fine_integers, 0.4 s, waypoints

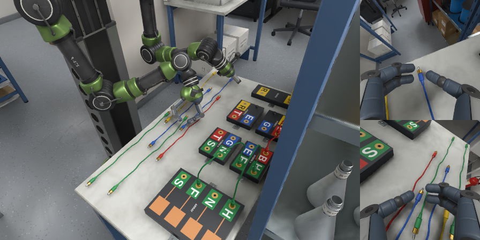R 445 -50 38, 15 -72 -68, -80 -50 35, 20, tips 0 -19 129, 12 18 130, -12 18 131. L 444 351 36, 0 73 -68, 88 -32 -34, 20, tips 0 19 129, 12 -17 130, -12 -18 130. Base. Camera 878 -567 689, -48 55 -69, 79 61 -7
44480,-4979,3811,21842,-10151,6310,1955,0,-1871,12918,1151,1800,13027,-1151,1789,13071,44393,35105,3600,-20480,-12288,-5303,1963,0,1914,12942,1151,-1732,13039,-1152,-1786,13027,0,0,0

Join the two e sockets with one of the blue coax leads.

44321,-5101,3011,21847,-10276,6308,1936,0,-1725,12872,1151,1731,13012,-1151,1745,13078,44113,35143,3000,-20493,-12443,-5310,1958,0,1768,12840,1151,-1668,13002,-1152,-1779,13016,-77,-58,-5
